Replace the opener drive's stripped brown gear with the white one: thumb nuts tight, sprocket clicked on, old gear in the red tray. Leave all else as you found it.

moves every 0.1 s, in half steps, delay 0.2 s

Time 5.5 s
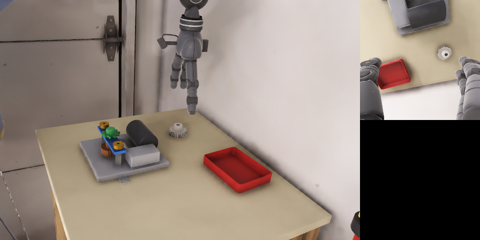C525 R509581471500600500480500598152t500408677i515590678m485590678e482470367

R498498502
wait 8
R496498501t500501500i500499500m500499500
R494498499500496500500t500509500i500491500m500491500
R489498498500490500500t500512500i500488500m500488500
R483498497500480500500t500511499i500489499m500489499
R475500495500470500500t500508499i500490499m500490499
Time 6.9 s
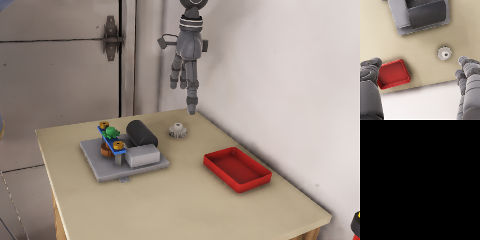C525 R509581471500600500479500598152t500411677i515587679m485587679e482470367

R466502490500458500500t500506500i500489500m500489500
R459502487500450500500t500506500i500488500m500488500e489490484
R452504484500448500500t500506500i500488500m500488500e487486482
R448504483500448500500t500507500i500488500m500488500e488488478
R446506482500448500500t500508500i500488500m500488500
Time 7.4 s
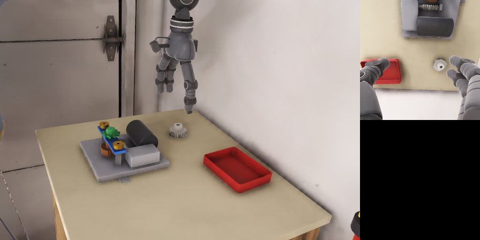C525 R502582469500600500449500586119t500426677i515568678m485568678e480468364

R444506482500446500500t500509500i500488500m500488500
R444506482500446500500t500509500i500488497m500488497
R444508482500448502500t500509500i500488492m500488492e490494481
R444510482500448502500t500509500i500487486m500487486e489492484
R446508482500448500500t500510500i500495493m500495493
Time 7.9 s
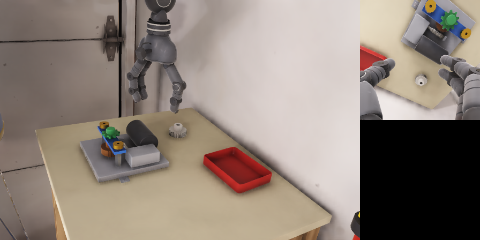C525 R486585463501600500411501546085t500440677i515547676m485547676e476464357

R446506482500448500500t500510497i500496493m500496493
R444506482498446502500t500512490i500498494m500498494
R446506482498446502500t500512485e493496485
R448506483500446500500t500511491i500498499m500498499e491494485
R455504486500452500500t500513499i500491497m500491497e493496485
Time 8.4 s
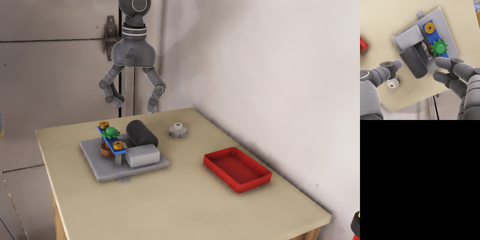C525 R473587458500600500400500503059t500455673i515536663m485536663e474463354

R463502489500454500500t500499501i500500499m500500499e494498489
R472500493500462502500t500498496i500501500m500501500e494498491
R479500496500474502500t500495495i500505501m500505501e499500492
R487500498500484500500t500498497e501504494
R492500499t500499498
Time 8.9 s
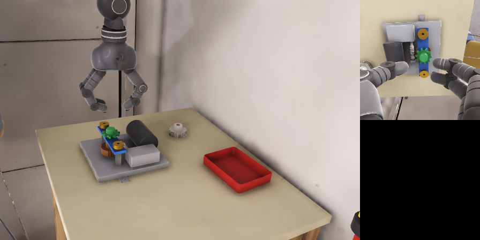C525 R462589454500600500409500459045t500465664i515533660m485533660e471460352

R496498501500498500500
hold
hold
hold
hold
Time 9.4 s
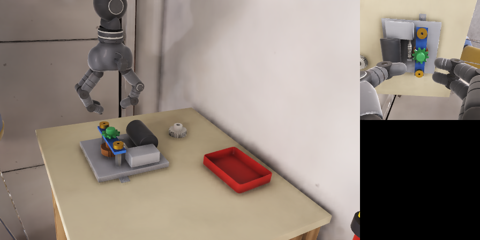C525 R461589453500600501412500452049t500463659i515535661m485535661e471460351

hold
R494496503
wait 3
R498508502
R498520502
R498540502
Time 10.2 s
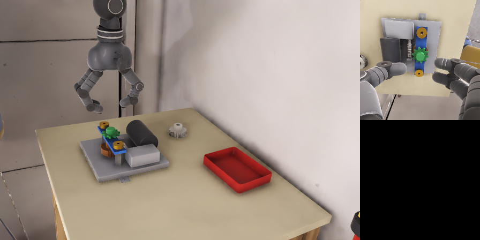C525 R460589453500600501412500452049t500463659i515535661m485535661e471460351

R498558502e530532521
R498568502e535536524
R498564500500498500500
R496546501
R496526501t500504499i500495499m500495499
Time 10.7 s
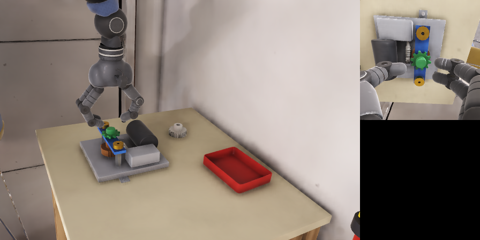C525 R461601454500600500412500452049t500463659i515535661m485535661e477466357

R496510501t500505499
Ri500495500m500495500
Rt500505500i500495500m500495500
R498498502t500501500i500495500m500495500
Ri500499500m500499500
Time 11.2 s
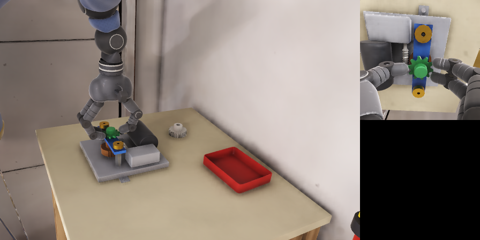C525 R461609453500600500413500451040t500468658i515530660m485530660e481471359

Rt500507498i500495498m500495498
Rt500514494i500490495m500490495
Rt500518492i500485494m500485494
Ri500486494m500486494
Rt500515494i500486495m500486495
R496496501t500513495i500489496m500489496
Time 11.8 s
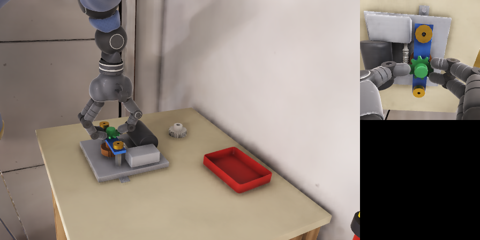C525 R461608454500600500413500451034t500471657i515528659m485528659e481471359

R496494503t500511496i500491497m500491497
R498494502t500508497i500494498m500494498
R498490502t500506497i500496498m500496498
R496486503t500503498i500497499m500497499
R496482503t500501499i500499499m500499499
R498480500
